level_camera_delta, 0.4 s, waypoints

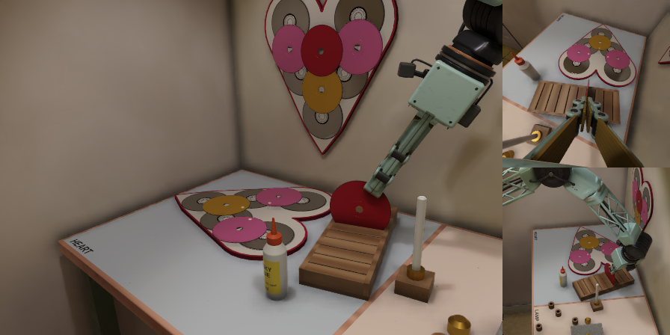R 224 284 694, -46 87 20, 45 4 89, 0. Camera 411, -2 32 95, 100 6 0

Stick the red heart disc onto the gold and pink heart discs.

R501478501500500500501
